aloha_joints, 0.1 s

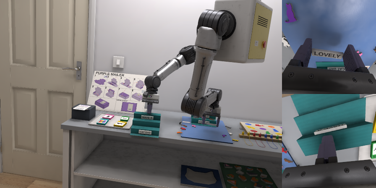R joints 68 -2 -116 71 83 -52 -42, 427 115 868, -10 18 -98, 87 50 1, 0. L joints 9 0 -82 95 9 -96 12, 148 -125 819, 0 -1 -100, 95 32 0, 70. Torso joints 578. Base. Camera -444 1270 1250, 62 -76 -19, -76 -64 7
[0.157, -0.008, -1.433, 1.654, 0.155, -1.677, 0.204, 0.74, 1.183, -0.041, -2.016, 1.247, 1.451, -0.901, -0.733, 0.00, 0.578, 0.000, 0.000, 0.000]

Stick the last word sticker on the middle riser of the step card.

[0.265, 0.104, -1.482, 1.798, 0.252, -1.734, -0.027, 0.73, 1.179, -0.043, -2.016, 1.243, 1.452, -0.900, -0.735, 0.01, 0.577, 0.000, 0.000, 0.000]
